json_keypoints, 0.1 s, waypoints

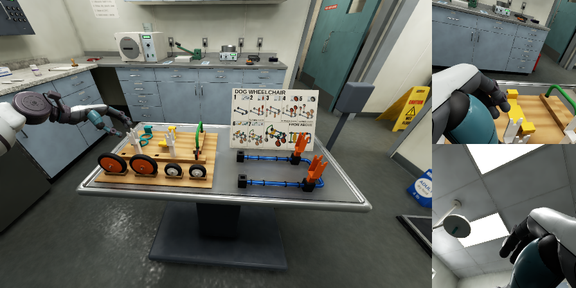R 599 -557 308, 57 81 13, 0 -16 99, 50, tips 22 23 153, 30 93 155, 6 93 155. L 817 425 172, 3 -71 -70, -100 -2 -3, 51, tips 22 -22 153, 34 -94 155, 9 -94 154. Base. Head 3 36. Camera 262 5 511, 81 4 -59, 5 -100 0
{"right": {"points": [530.7, -654.4, 292.4, 598.7, -551.1, 273.7, 598.6, -562.5, 343.2], "thumb": [21.5, 22.7, 153.3], "index": [29.7, 93.4, 154.7], "middle": [5.9, 93.4, 154.5]}, "left": {"points": [813.4, 510.1, 256.0, 781.6, 424.2, 170.7, 853.1, 425.4, 172.8], "thumb": [21.7, -22.2, 153.0], "index": [34.0, -94.2, 154.7], "middle": [9.2, -94.0, 154.2]}, "base": [0.0, 0.0, 0.000], "head": [0.053, 0.628]}

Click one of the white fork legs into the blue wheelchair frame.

{"right": {"points": [529.8, -653.2, 292.7, 598.7, -550.7, 272.7, 599.3, -562.0, 342.8], "index": [29.7, 93.7, 154.7], "middle": [5.9, 94.6, 154.6]}, "left": {"points": [814.6, 490.7, 230.8, 783.6, 404.8, 145.5, 853.4, 406.0, 147.5], "thumb": [21.6, -24.2, 153.0], "index": [34.0, -92.2, 154.7], "middle": [9.2, -93.0, 154.2]}, "base": [0.1, -0.1, 0.000], "head": [0.050, 0.630]}
